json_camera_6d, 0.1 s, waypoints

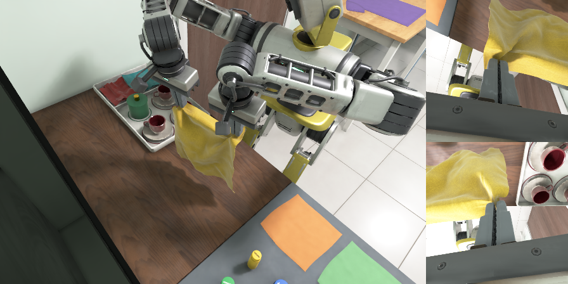R -82 -104 719, 8 49 87, -83 -45 33, 2. L 56 -29 664, 8 49 87, -83 -44 32, 2. Base. Camera 750, 5 -65 -76
{"right": {"position": [-0.082, -0.104, 0.719], "rotation": [-0.558, 0.742, -0.372, -0.826, -0.454, 0.333], "gripper": 0.002}, "left": {"position": [0.056, -0.029, 0.664], "rotation": [-0.545, 0.750, -0.375, -0.835, -0.445, 0.324], "gripper": 0.002}, "base": [0.000, 0.000, 0.000]}

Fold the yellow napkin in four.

{"right": {"position": [-0.057, -0.122, 0.727], "rotation": [-0.629, 0.714, -0.308, -0.769, -0.511, 0.385], "gripper": 0.004}, "left": {"position": [0.072, -0.037, 0.663], "rotation": [-0.618, 0.718, -0.320, -0.779, -0.502, 0.377], "gripper": 0.004}, "base": [0.000, 0.000, 0.000]}
